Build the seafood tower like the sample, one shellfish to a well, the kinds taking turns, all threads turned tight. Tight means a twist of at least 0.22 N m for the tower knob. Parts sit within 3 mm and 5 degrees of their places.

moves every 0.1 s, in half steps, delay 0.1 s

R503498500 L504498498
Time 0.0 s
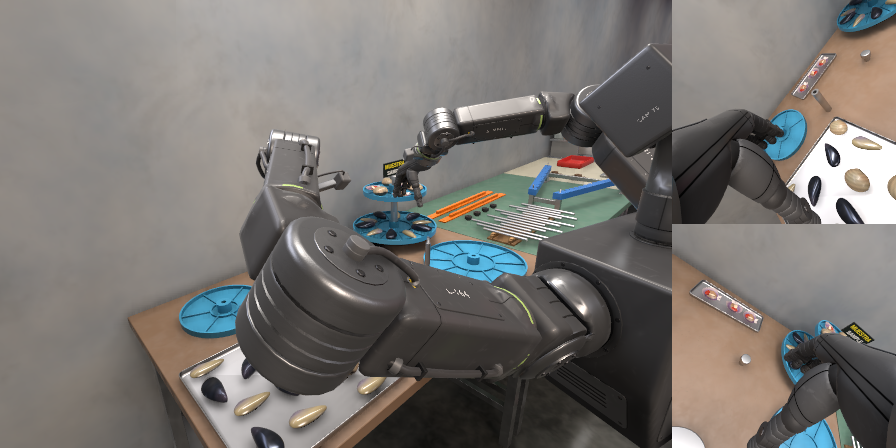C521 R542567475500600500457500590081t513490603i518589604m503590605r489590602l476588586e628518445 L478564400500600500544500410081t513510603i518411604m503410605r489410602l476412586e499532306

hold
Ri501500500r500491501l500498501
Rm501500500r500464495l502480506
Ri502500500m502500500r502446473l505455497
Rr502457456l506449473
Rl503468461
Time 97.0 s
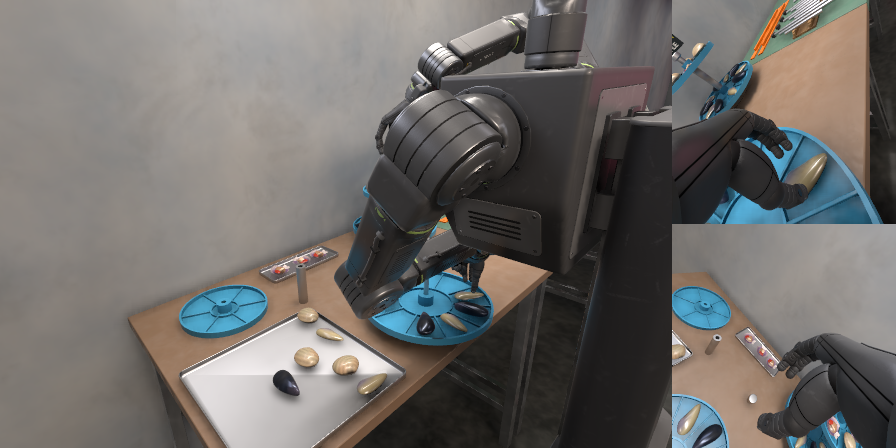C521 R533535470500600500421500561049t513509604i520570605m505570605r492534555l482533550e619473485 L578617453500600500493500400038t512486604i520436605m505436605r492466556l482467550e512579389

L500534497e522522469
L498524496e519516477
Le516512480
L500506497
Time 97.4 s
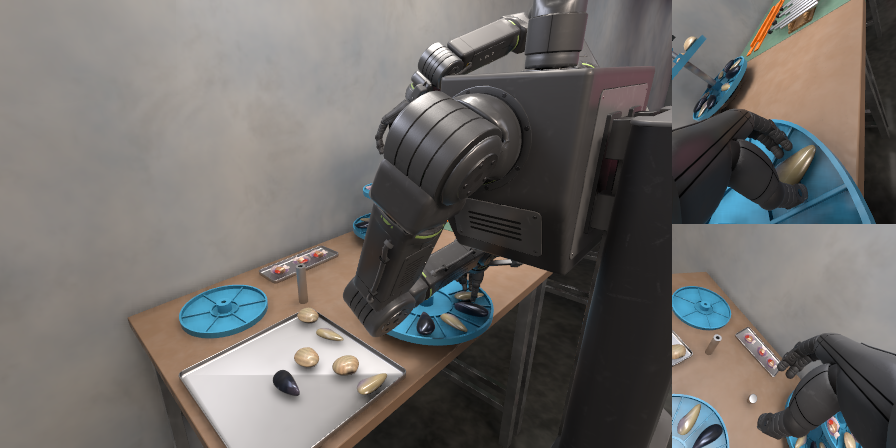C521 R533535469500600500421500561049t513509604i520570605m505570605r492534555l482533550e619473485 L578623453500600500493500400038t512486604i520436605m505436605r492466556l482467550e516583384

hold
hold
Lt500497500i500503500m500503500
Lt500495500i500505500m500505500
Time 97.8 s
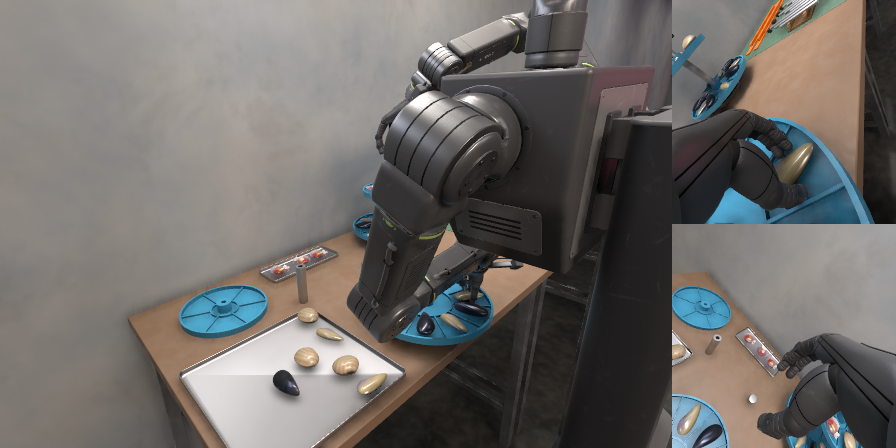C521 R533535469500600500421500561049t513509604i520570605m505570605r492534555l482533550e619473485 L578624453500600500493500400038t512486604i520436605m505436605r492466556l482467550e517584382

Lm500505500
Lt500495500i500505500m500505500
Lt500495500i500505500m500504500
Lt500499500i499500500m500501500
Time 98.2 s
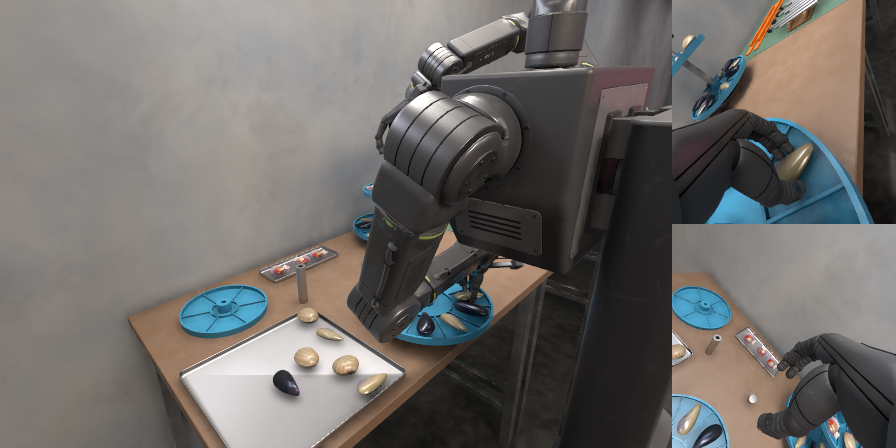C521 R533535470500600500421500561049t513509604i520570605m505570605r492534555l482533550e619473485 L578624453500600500493500400028t512482605i520442605m505441606r492466556l482467550e517584382

Lt500496499i499500500m500502499r500500499l500500499
Lr500500498l500500498
Lt500494499i500502500m500504499r500500497
L500498497l500500498
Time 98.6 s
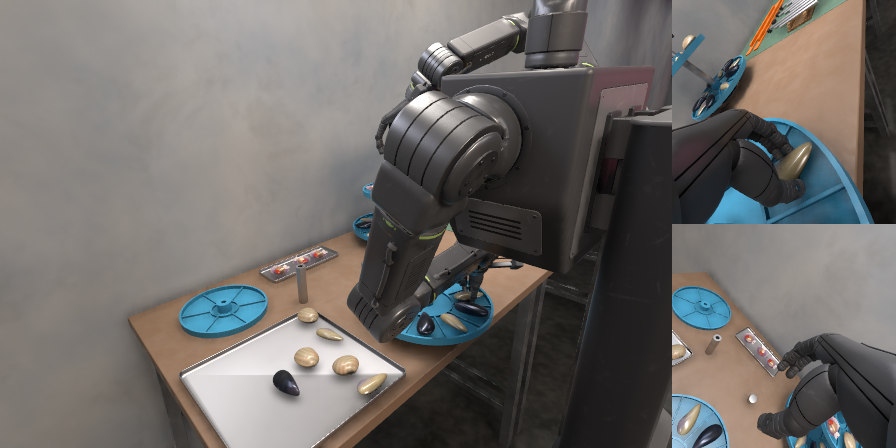C521 R533535470500600500421500561049t513509604i520570605m505570605r492534555l482533550e619473485 L578624453500600500493500400026t513481604i519442605m505441605r492466554l482467549e517584382

L500496497r500500498
Lr500499499
hold
Ll500500499
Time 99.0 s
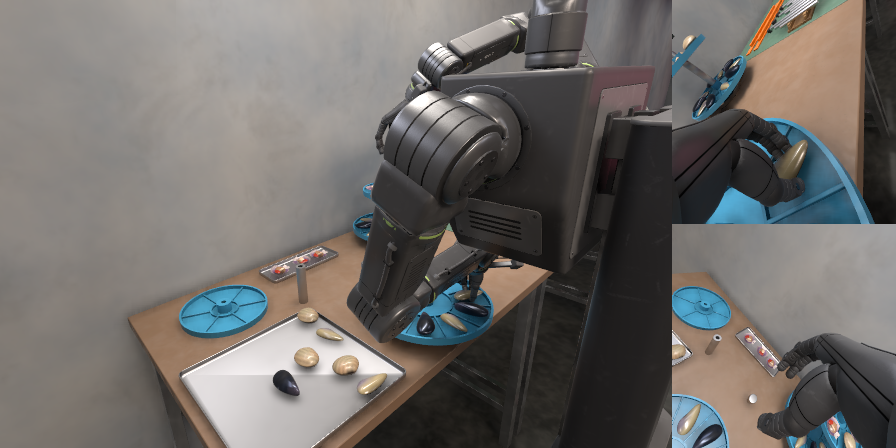C521 R533535470500600500421500561049t513509604i520570605m505570605r492534555l482533550e619473485 L578624453500600500493500400025t513480604i519443605m505442605r492465552l482467547e517584382

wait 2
L497500497499498502500
L495500496499496502500
L495500496
Lt500497500
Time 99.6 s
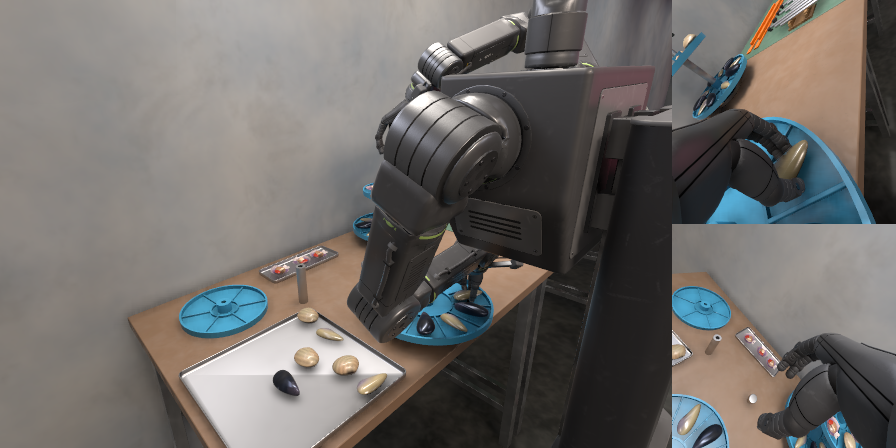C521 R533535470500600500421500561049t513509604i520570605m505570605r492534555l482533550e619473485 L578624453500600500494500400025t513480604i519443605m505442605r492465552l482467546e517584382

Lt500499500m500501500
Lt500501500i500499500m500499500
Lt500501500i500498500m500498500
Lt500502500i500497500m500498500
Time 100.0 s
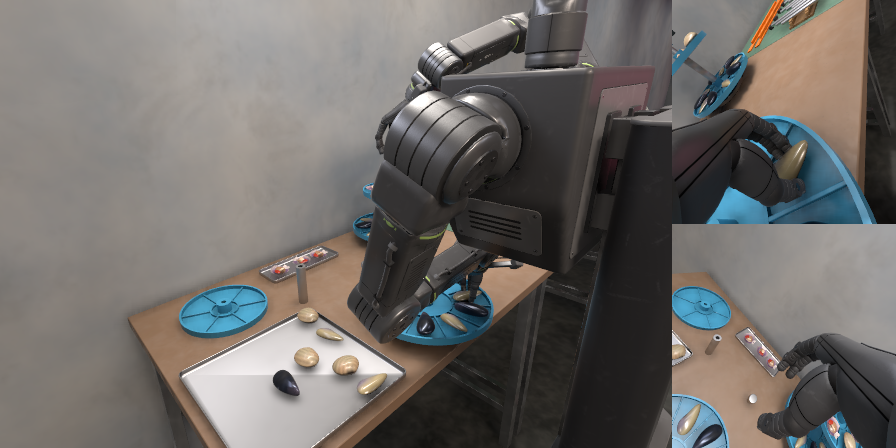C521 R533535470500600500421500561049t513509604i520570605m505570605r492534555l482533550e619473485 L578624453499600500495500400027t513481605i519443605m505441606r492465552l482467546e517584382

Lt500503500i500497500m500497500
Lt500505500i500494500m500495500l500500501
Lr500500502
Lt500502500r500501502l501501502
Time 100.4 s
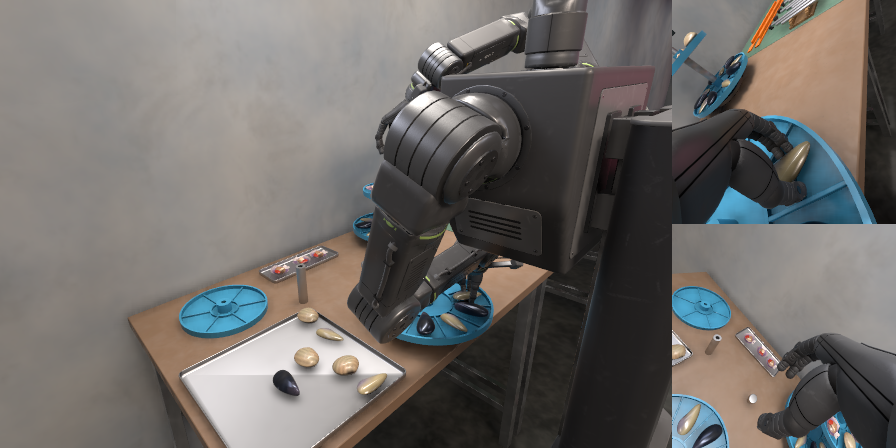C521 R533535470500600500421500561049t513509604i520570605m505570605r492534555l482533550e619473485 L578624453499600500495500400035t512485605i520438605m505437606r492465552l482467547e517584382

Lr500501503l501501502
Ll500500501
L500494497l500500501
L500488497
L498476496501502498500l500500501
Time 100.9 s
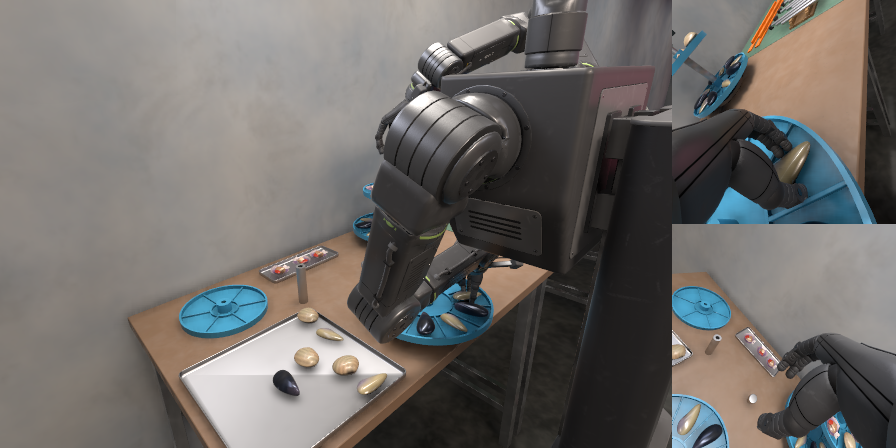C521 R533535470500600500421500561049t513509604i520570605m505570605r492534555l482533550e619473485 L578624453499600500495500400038t512486605i520436605m505435606r492466555l482468549e517584382

L495464493501506498500
L493454486500522500500
L488450477500538500500t500499500m500501500
L479450462500558500500t500495499i500502499m500503499r500500499
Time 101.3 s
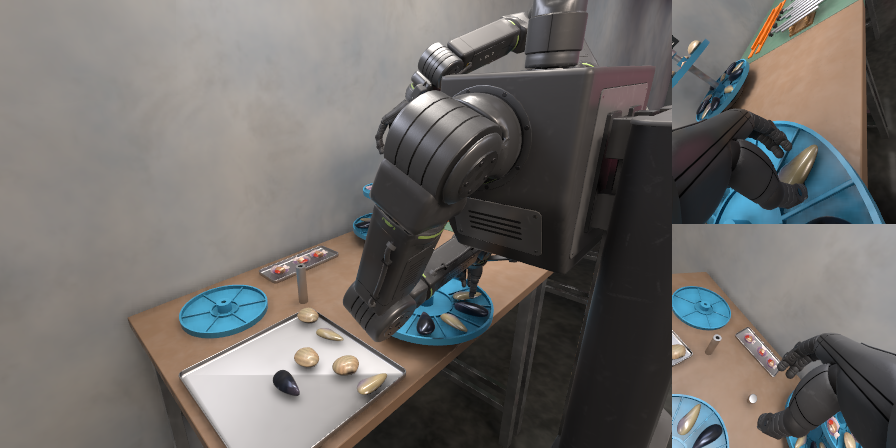C521 R533535470500600500421500561049t513509604i520570605m505570605r492534555l482533550e619473485 L577618452500600500489500401038t512486605i520436605m505435606r492466555l482468550e516583382

L469456449500572500500t500498500i500502500m500502500r499500500
L461466434500582500500
L457478426500588500500t500501500r500500501e379446494
L454488421500590500500
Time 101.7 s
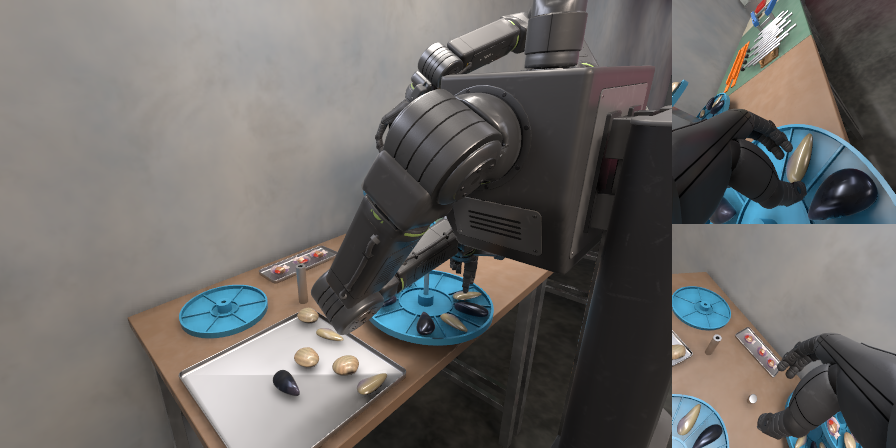C521 R533535470500600500421500561049t513509604i520570605m505570605r492534555l482533550e619473485 L573612445499600500454500411034t512484604i519437605m505437605r491466555l482467550e503580382

L454498421498590499500
L454504424498586499500
L457510429497578500500
L463510438498564499500
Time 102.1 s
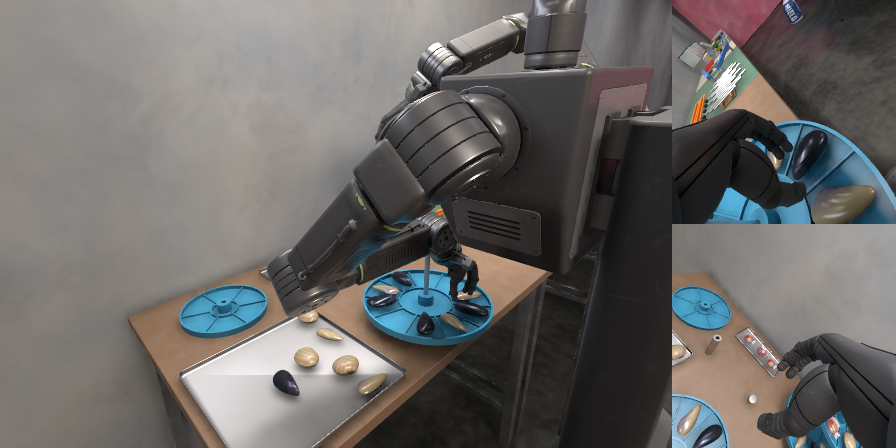C521 R533535470500600500421500561049t513509604i520570605m505570605r492534555l482533550e619473485 L566612433499600501418500442034t512484604i519437605m505437606r492466556l482467550e485570381

L471510450498548499500
L481508466498530499500
hold
hold
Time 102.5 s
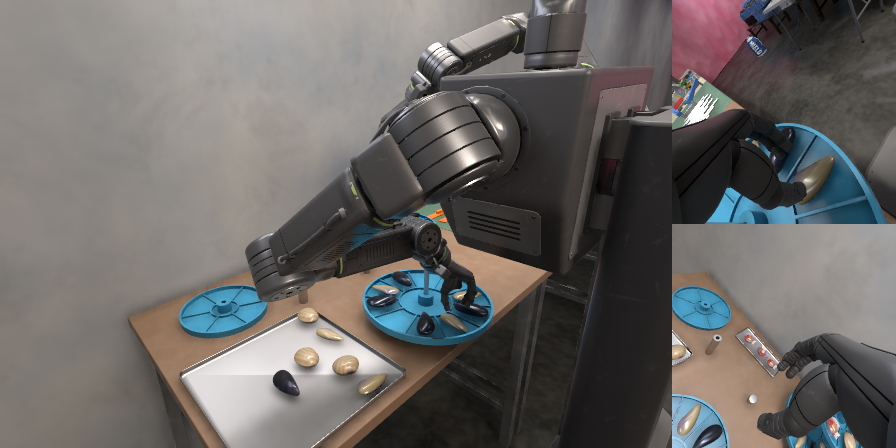C521 R533535469500600500421500561049t513509604i520570605m505570605r492534555l482533550e619473485 L561613426500600501406500465034t512484604i519437605m505437606r492466556l482467550e477563380

hold
hold
hold
L500516497
L501532496
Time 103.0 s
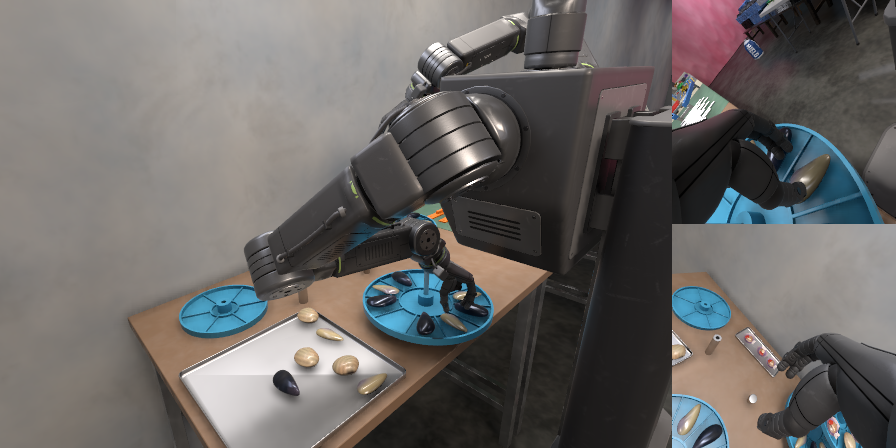C521 R533535469500600500421500561049t513509604i520570605m505570605r492534555l482533550e619473485 L561613425500600500406500466034t512484604i519437605m505437606r492466556l482467550e477562380

L501546496500498500500
L501550496
L500544497
L500534497
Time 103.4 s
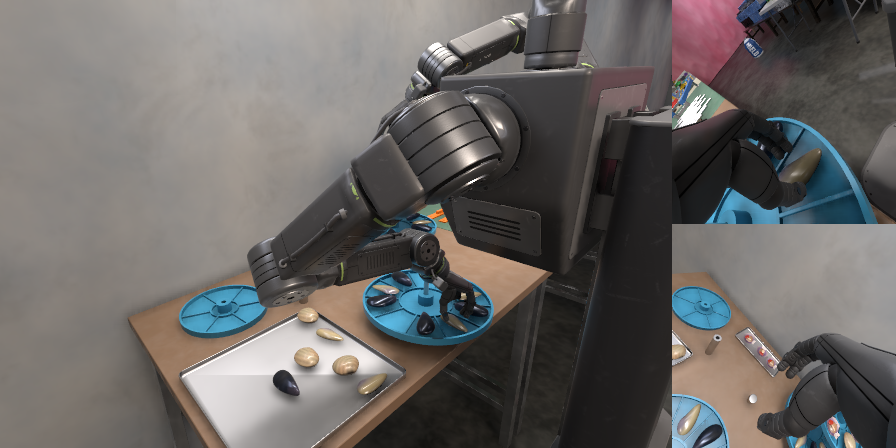C521 R533535469500600500421500561049t513509604i520570605m505570605r492534555l482533550e619473485 L561620425500600500406500465034t512484604i519437605m505437606r492466556l482467550e478565378

L500522497
L501512498
hold
hold
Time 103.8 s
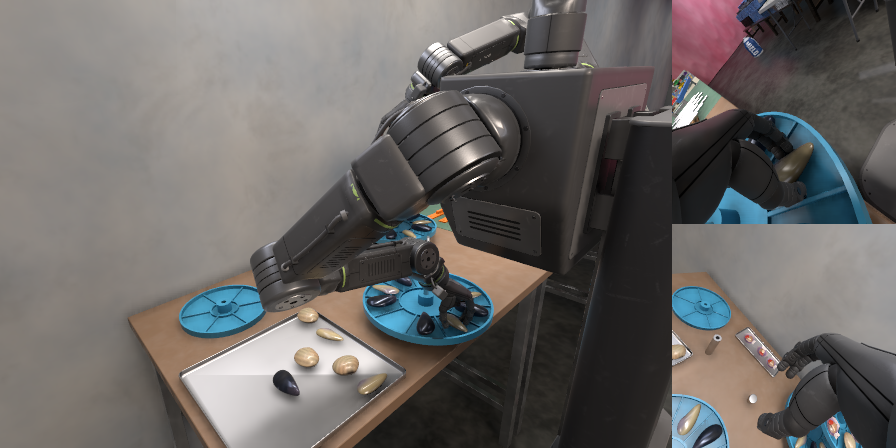C521 R533535469500600500421500561049t513509604i520570605m505570605r492534555l482533550e619473485 L561624425500600500406500465034t512484604i519437605m505437606r492466556l482467550e479566378

L500500497
Lt500498500i500503500m500503500
Lt500496500i500505500m500506500
Lt500496500i500505500
Lt500496500i500504500m500504500
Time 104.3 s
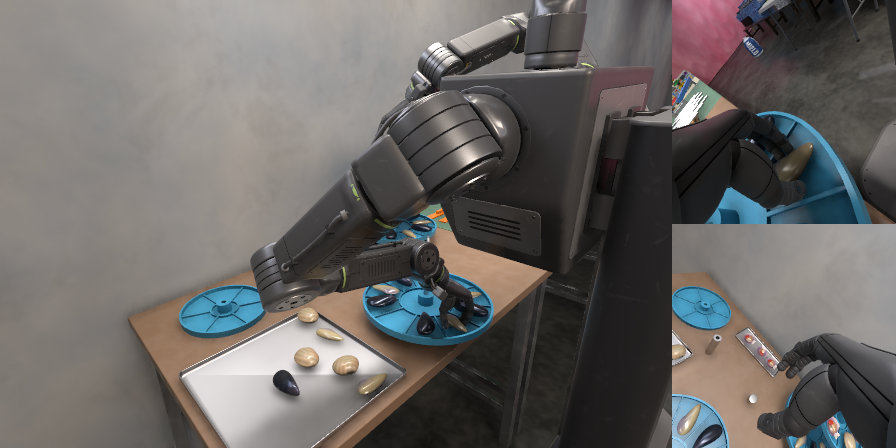C521 R533535469500600500421500561049t513509604i520570605m505570605r492534555l482533550e619473485 L561624425500600500406500465029t512482604i519441605m505441606r492466556l482467550e479566378

Li500501500m500502499r500500499
Lr500500498l500499498
Lt500495499i500502499m500504499r500500497
L501498498
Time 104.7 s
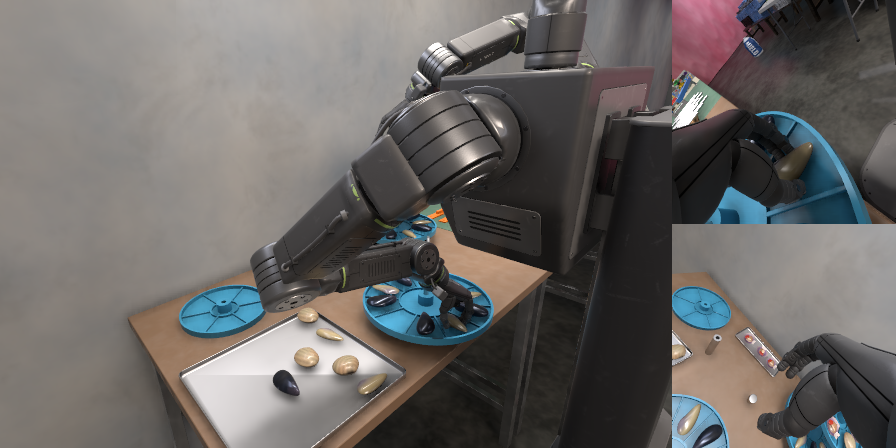C521 R533535469500600500421500561049t513509604i520570605m505570605r492534555l482533550e619473485 L561624425500600500406500465027t513481605i520442605m506441605r492466554l482467549e479566378

L501496498l501500499
hold
Li500501500r500499499l500500499
hold
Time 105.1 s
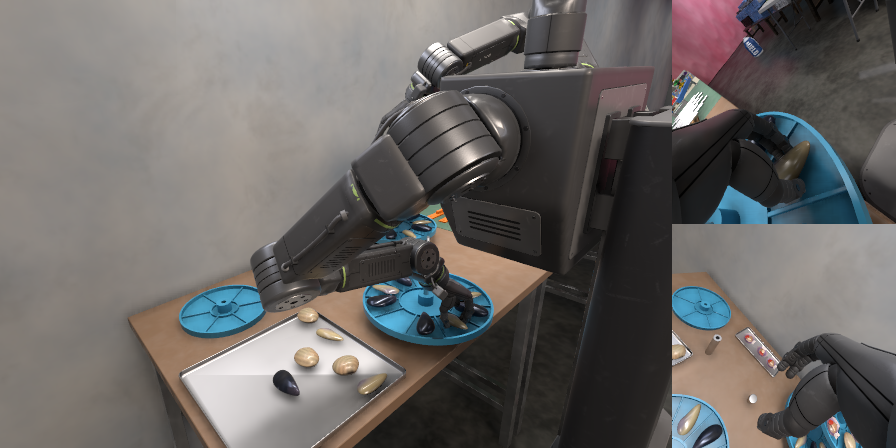C521 R533535469500600500421500561049t513509604i520570605m505570605r492534555l482533550e619473485 L561624425500600500406500465025t513481604i520444605m506442606r492466553l482467547e479566378

hold
L501500496500514500500
L501500493500526500500
L502500491500538500500
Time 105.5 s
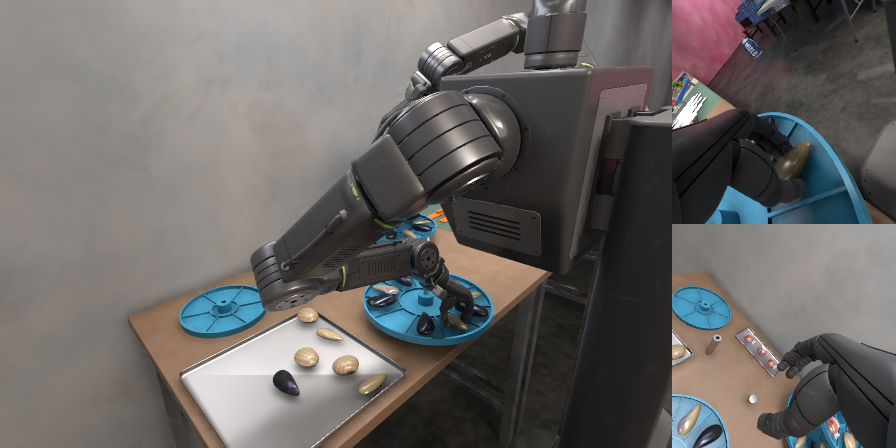C521 R533535469500600500421500561049t513509604i520570605m505570605r492534555l482533550e619473485 L561624425500600500405500468025t513481604i520443605m506442606r492465552l482467547e479566378

L503500490500540500500
L504500493500530500500
Lm500502499
L501498496t500499500i500501500m500501500
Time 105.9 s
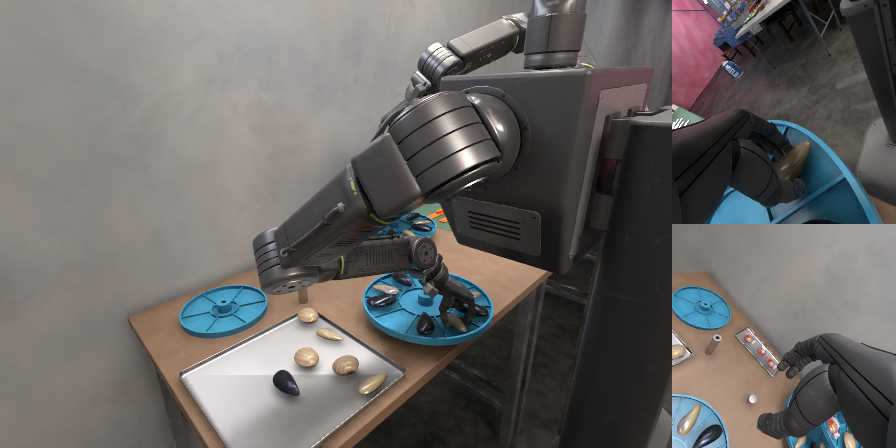C521 R533535470500600500421500561049t513509604i520570605m505570605r492534555l482533550e619473485 L561624424500600500401500486025t513481604i520443605m506442606r492465552l482467547e479562383

Lt500501500i500499500m500499500
Lt500502500i500498500m500499500
Lt500502500i500497500m500498500
Lt500503500i500497500m500497500
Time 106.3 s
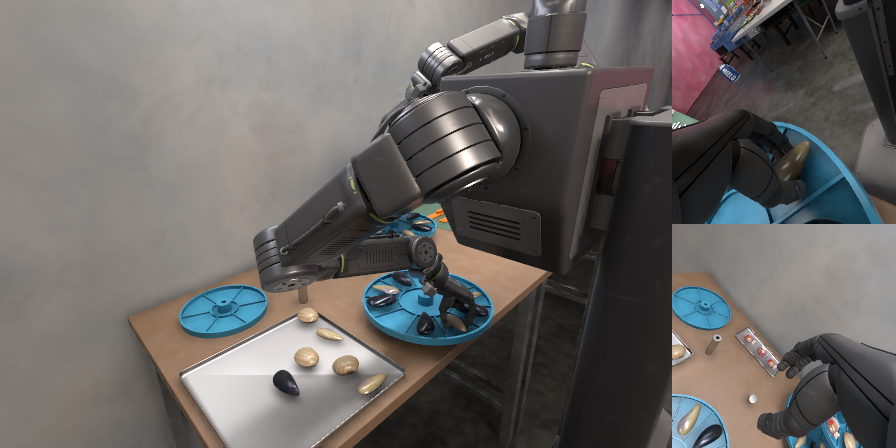C521 R533535469500600500421500561049t513509604i520570605m505570605r492534555l482533550e619473485 L562624424500600500401500488028t512483604i520442605m506441606r492465552l482467547e479562384

Lt500502500i500496500m500496500r500500501l500500501
Lt500501500r500500502
Ll500501502
L500496497r500500502l501501502
L500490497l500500501
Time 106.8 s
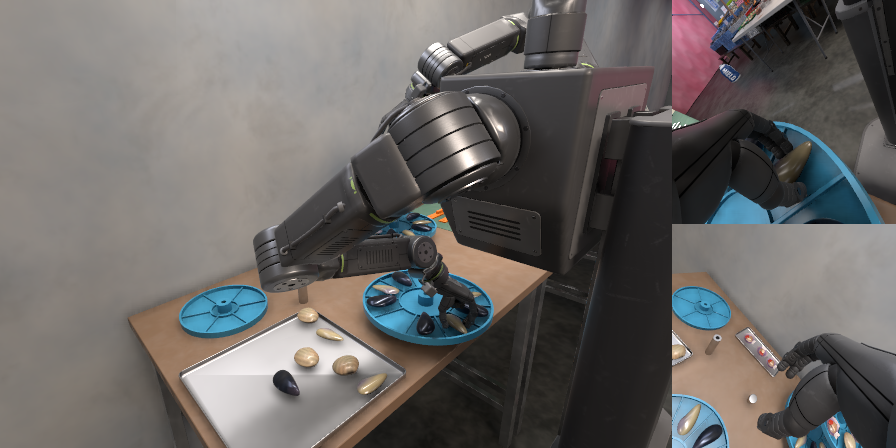C521 R533535469500600500421500561049t513509604i520570605m505570605r492534555l482533550e619473485 L562624424500600500401500488035t512485604i520438605m506437606r492465553l482467548e479562384

L497474497l500500501
L491458498500498500500r500501501l500500501
L473444501500490500500
L451438504500480500500t500501500i500498500m499499499
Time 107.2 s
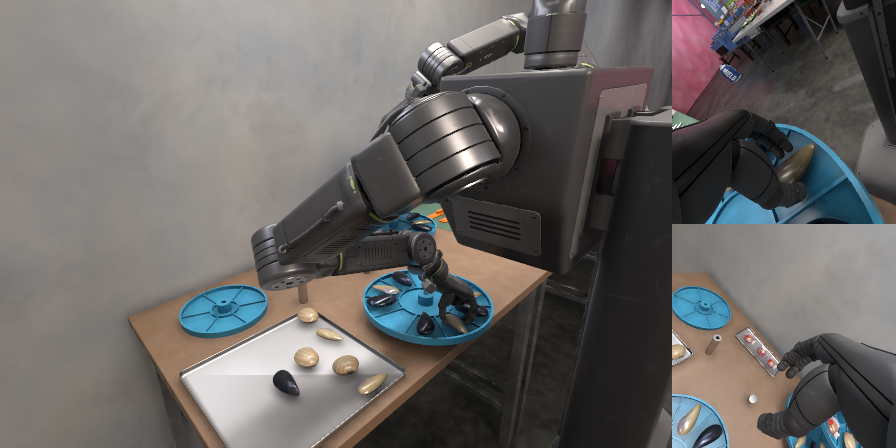C521 R533535469500600500421500561049t513509604i520570605m505570605r492534555l482533550e619473485 L561621424500600500401500488035t512485604i520438605m506437606r492466555l482467550e478561384

L421444508500472500500e441456455
L397458509500466500500m500499500e437452438
L379478512500464500500
L368494513500462500500
